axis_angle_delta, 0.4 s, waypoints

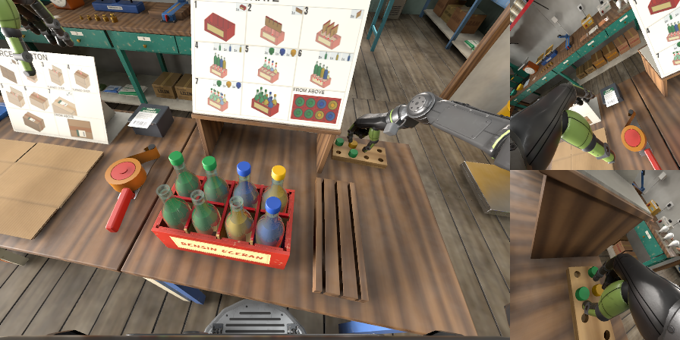R 623 -347 78, 0 -1 -100, 80 61 -1, 25, tips 15 19 124, 15 75 125, 6 44 74, -10 41 66, -21 39 60. L 522 387 416, 0 0 -100, -100 -1 0, 96, tips 15 12 123, 21 -106 124, 4 -106 125, -13 -107 122, -28 -104 102. Base. Head 0 52. Camera 100 0 600, 62 0 -79, 0 -100 0

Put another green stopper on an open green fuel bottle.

right position: 0.0 0.1 -0.5; thumb: 0.0 0.0 0.0; index: 0.0 0.0 0.0; middle: 0.0 0.0 -0.1; ring: -0.1 0.0 -0.1; little: 0.0 0.0 -0.1
left position: 0.0 0.0 0.0
base: 0.0 0.0 0.0
head: -0.1 -0.1
